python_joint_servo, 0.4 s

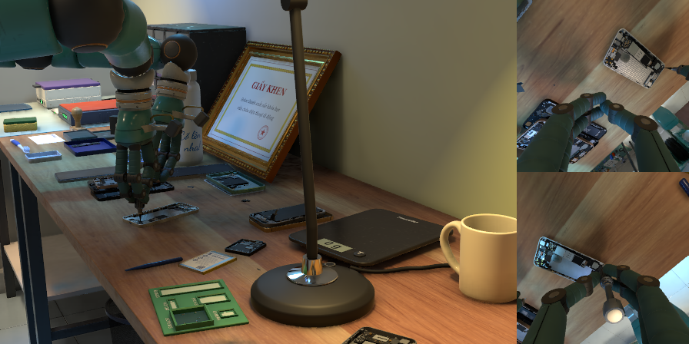R joints 115 57 -90 102 95 -75 -156, 506 -116 62, 0 0 -100, -71 -71 0, 4, tips 0 -11 145, 12 8 146, -12 12 145. L joints 108 27 -70 47 -81 95 -95, 581 20 57, -28 -12 -95, -70 -65 29, 0, tips 0 4 145, 12 -4 147, -12 -5 146. Torso joints 382. Base. Camera 172 -1256 391, 43 87 -25, 90 -45 -2
right.servo_j([2.008, 0.993, -1.576, 1.784, 1.653, -1.306, -2.716])
right.gripper.move(0.004)
right.move_thumb(0.000, -0.011, 0.145)
right.move_index(0.012, 0.008, 0.146)
right.move_middle(-0.012, 0.012, 0.145)
left.servo_j([1.882, 0.468, -1.222, 0.815, -1.407, 1.656, -1.654])
left.gripper.move(0.000)
left.move_thumb(0.000, 0.004, 0.145)
left.move_index(0.012, -0.004, 0.147)
left.move_middle(-0.012, -0.005, 0.146)
torso.move(0.382)
base.move(0.000, 0.000, 0.000)

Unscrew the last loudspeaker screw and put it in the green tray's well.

right.servo_j([2.006, 0.992, -1.577, 1.783, 1.651, -1.305, -2.716])
right.gripper.move(0.000)
right.move_thumb(0.000, 0.009, 0.135)
right.move_index(0.012, -0.002, 0.142)
right.move_middle(-0.012, -0.009, 0.135)
left.servo_j([1.882, 0.467, -1.222, 0.813, -1.407, 1.657, -1.655])
left.move_thumb(0.000, 0.003, 0.144)
left.move_index(0.012, -0.002, 0.146)
left.move_middle(-0.012, -0.004, 0.145)
